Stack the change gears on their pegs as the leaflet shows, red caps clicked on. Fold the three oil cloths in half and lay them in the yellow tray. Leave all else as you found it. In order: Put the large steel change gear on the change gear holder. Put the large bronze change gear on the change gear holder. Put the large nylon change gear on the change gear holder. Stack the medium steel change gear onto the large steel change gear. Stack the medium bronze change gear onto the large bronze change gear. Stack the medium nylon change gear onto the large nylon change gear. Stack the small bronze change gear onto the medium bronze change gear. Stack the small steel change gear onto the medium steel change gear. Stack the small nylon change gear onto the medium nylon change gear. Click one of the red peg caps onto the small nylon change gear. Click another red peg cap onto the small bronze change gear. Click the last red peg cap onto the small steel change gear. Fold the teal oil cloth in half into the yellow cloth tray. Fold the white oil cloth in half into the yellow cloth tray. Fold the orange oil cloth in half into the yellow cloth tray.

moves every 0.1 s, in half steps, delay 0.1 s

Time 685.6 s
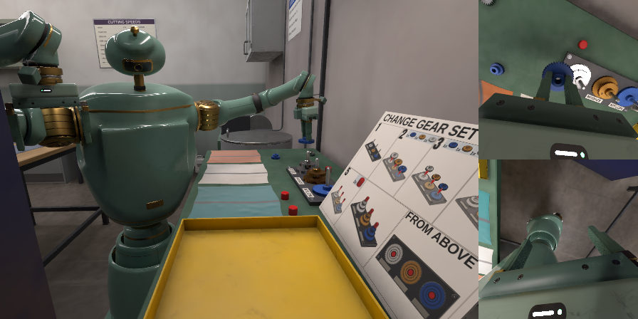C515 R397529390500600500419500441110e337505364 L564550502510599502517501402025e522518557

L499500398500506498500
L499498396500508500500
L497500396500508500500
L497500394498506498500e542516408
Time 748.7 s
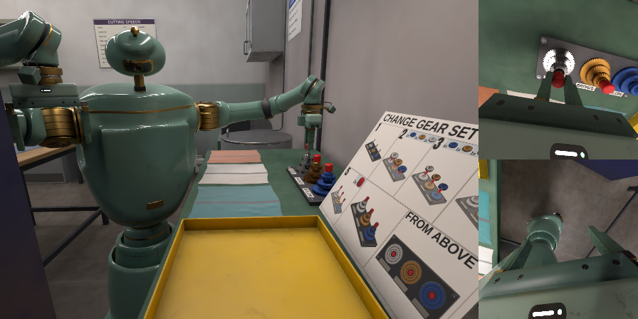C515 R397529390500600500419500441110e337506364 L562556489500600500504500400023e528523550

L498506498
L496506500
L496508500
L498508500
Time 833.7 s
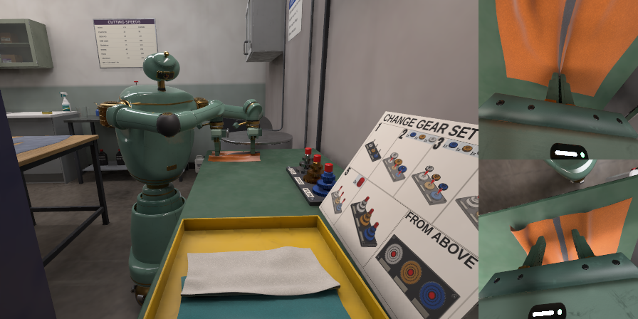C515 R469578563500600500496500600038e428533504 L512578566500600500496500600002e515537638

R499502510
R499504506
hold
R500502500
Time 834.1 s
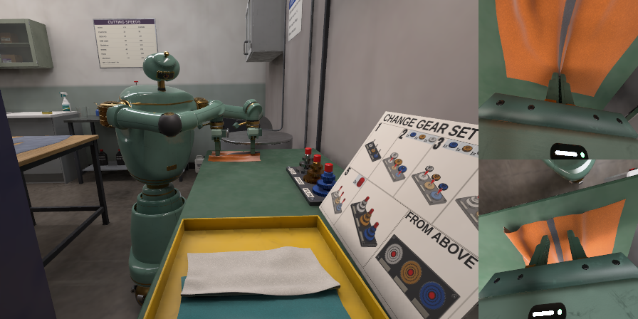C515 R469579565500600500497500600035e429534505 L512578566500600500496500600002e515537638

hold
hold
hold
R498504500
R500510498
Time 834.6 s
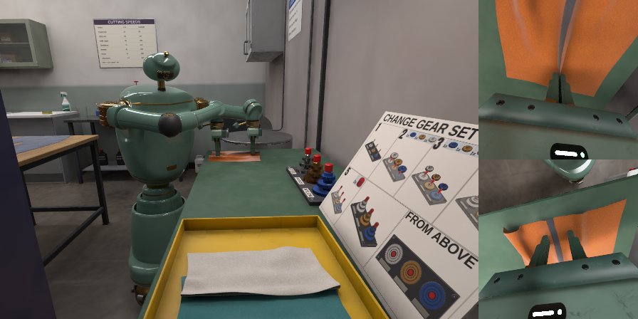C515 R469579565500600500496500600035e428534505 L512578566500600500496500600002e515537638

R500510498
R500508498
hold
R498504500500500500495
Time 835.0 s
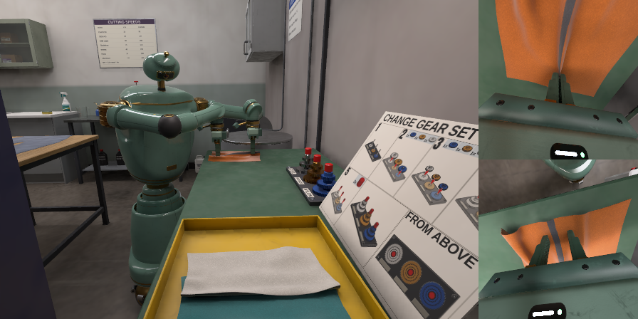C515 R469581565500600500496500600035e428535504 L511578566500600500496500600002e515537638

hold
hold
R498504500500500500496
hold
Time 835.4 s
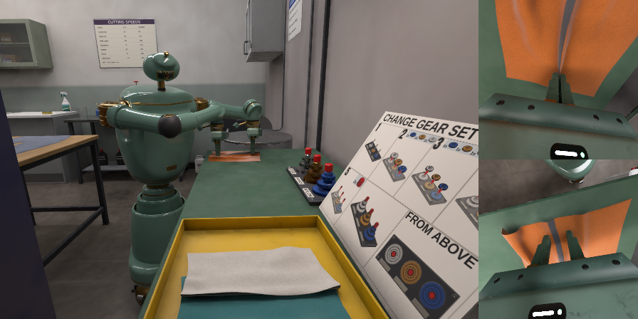C515 R469581564501600500496500600028e428535504 L511578566500600500496500600002e515537638

hold
R498504500500500502495
hold
hold
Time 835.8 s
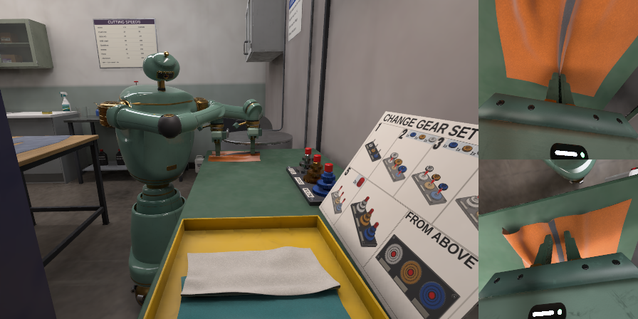C515 R469581564500600500497500600023e428535504 L511578566500600500496500600002e515537638

hold
R498504502500500500495
hold
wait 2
R498504500500500500495
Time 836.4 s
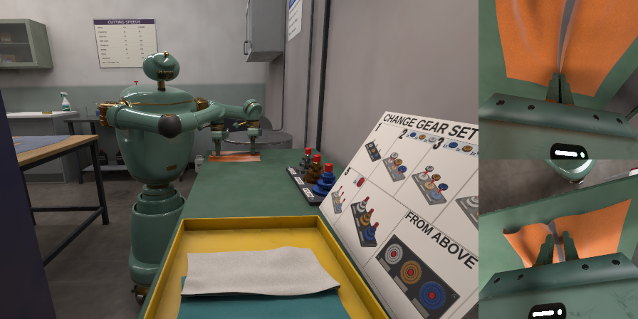C515 R469581564500600500497500600019e428535504 L511578566500600500496500600002e515537638

hold
hold
hold
R498504500500500500496
hold
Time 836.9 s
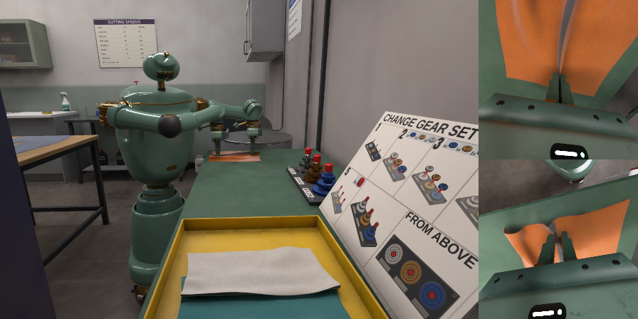C515 R469581564500600500497500600012e428535504 L511578566500600500496500600002e515537638

hold
hold
R500504500500500500496
hold
hold
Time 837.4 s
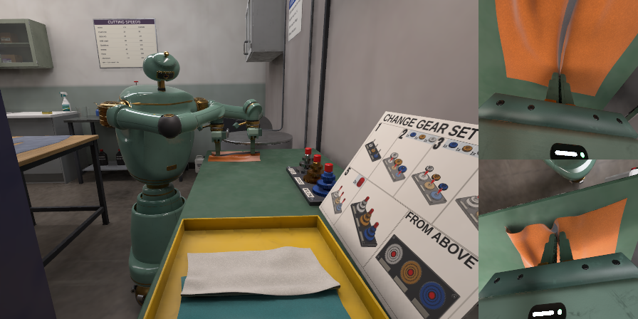C515 R469581564500600500497500600007e428535504 L511578566500600500496500600002e515537638

hold
R498506500500500500497
hold
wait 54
R500494500 L500494500
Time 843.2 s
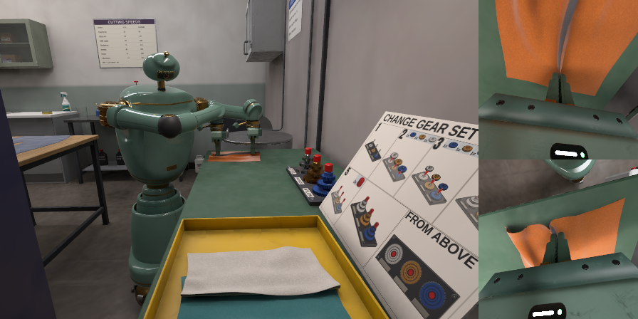C515 R469581564501600500497500600002e428535504 L511578566500600500496500600002e515537638

R498484500 L500488498
R498476500 L500486498
R500472498 L500484498
R502464496 L501474494
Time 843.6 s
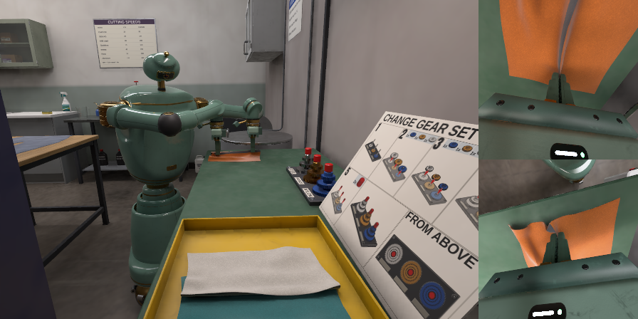C515 R469577564500600500497500600002e428532504 L512576565500600500496500600002e516535637

R501458494 L503462490
R503454490e500474498 L503454488
R503454488 L503454488
R503454488 L503454488
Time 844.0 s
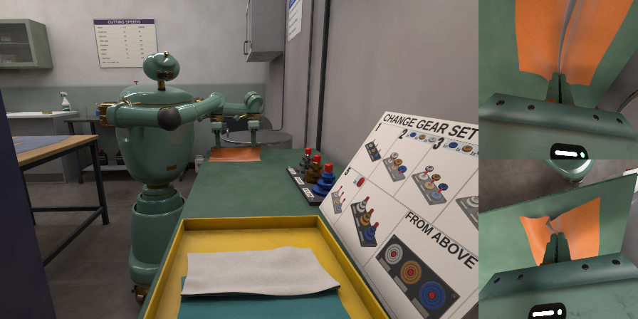C515 R470567562500600500496500600002e428526503 L512567563500600500496500600002e517530634

R505454486 L505456488
R504456482 L505456484
R504456480 L504458478
R506456475 L506458471
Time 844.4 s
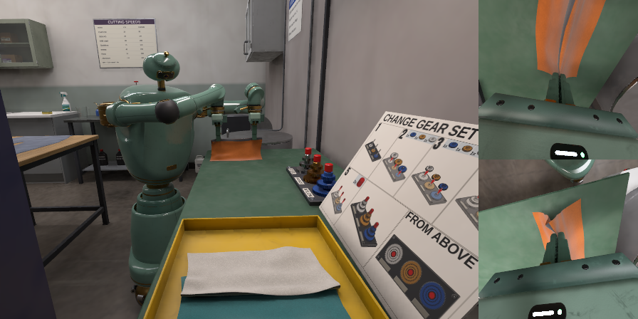C515 R471558559500600500496500600002e427519502 L514558559500600500496500600002e517524629

R507458469 L507458467
R507460461 L509460463
R509462459 L509464461
R508464457 L509466459e494470458
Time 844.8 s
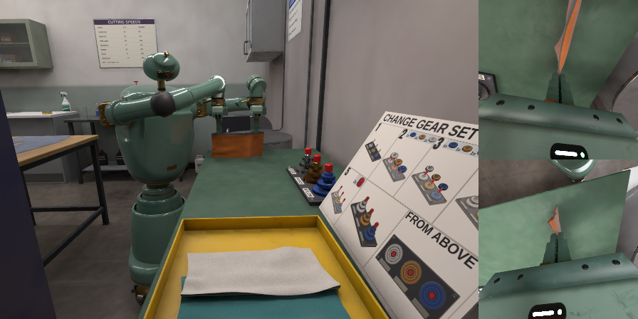C515 R473549551500600501496499600002e424512498 L516549552500600500496500600002e517517621

R508464457498500500500 L508466457e492470457
R508466455 L508466457e490474457
R509468459 L509468461
R504480476 L504480476
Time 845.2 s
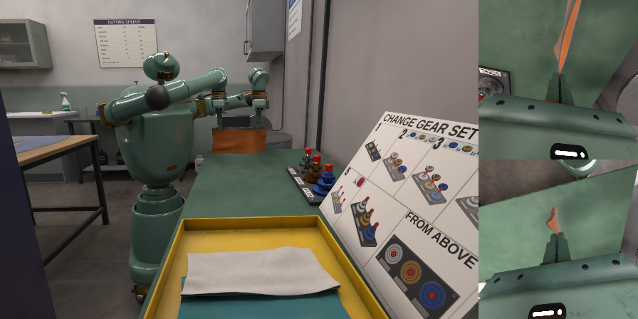C515 R475542542500600500496500600002e421506495 L518543543500600501496499600002e515511611

R501492492
hold
hold
hold
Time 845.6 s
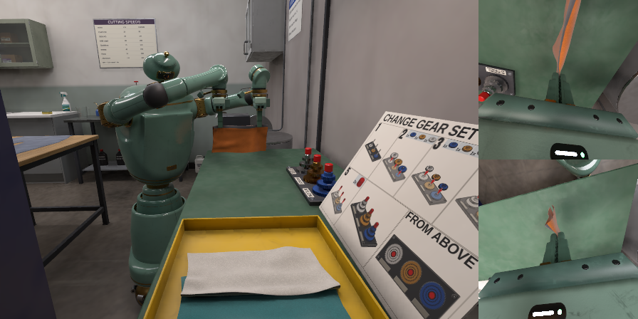C515 R475541541500600500496500600002e421505495 L518542542500600500496500600002e514511610

hold
hold
hold
hold
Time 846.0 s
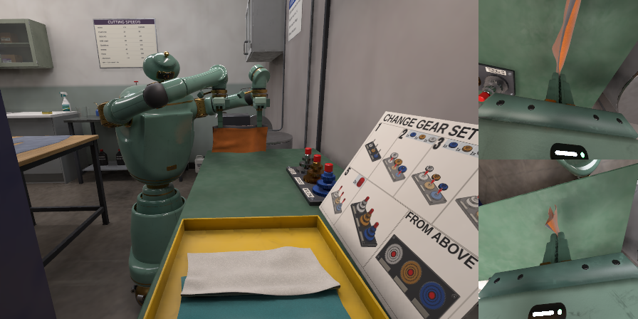C515 R475541541500600500496500600002e421505495 L518542541500600500496500600002e514511610

hold
hold
B501499500
B502498500
